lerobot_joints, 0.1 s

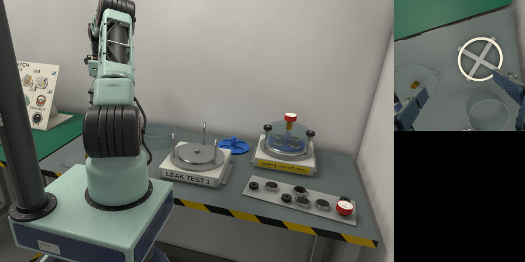R joints -24 50 21 62 -16 72 -46, 547 356 1012, -1 -1 -100, 100 -2 -1, 132. Torso joints 394. Base. Camera -475 -323 1437, 87 25 -41, 29 -96 3
{"j1.pos": -24.0, "j2.pos": 49.9, "j3.pos": 20.5, "j4.pos": 61.9, "j5.pos": -16.3, "j6.pos": 71.5, "j7.pos": -45.7, "grip.pos": 96, "t1.pos": 393.7, "forward.pos": 0.0, "left.pos": 0.0, "turn_left.pos": 0.0}

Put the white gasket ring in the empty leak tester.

{"j1.pos": -23.9, "j2.pos": 51.4, "j3.pos": 20.1, "j4.pos": 64.4, "j5.pos": -16.7, "j6.pos": 67.4, "j7.pos": -45.3, "grip.pos": 70, "t1.pos": 393.6, "forward.pos": -0.1, "left.pos": -0.1, "turn_left.pos": 0.0}
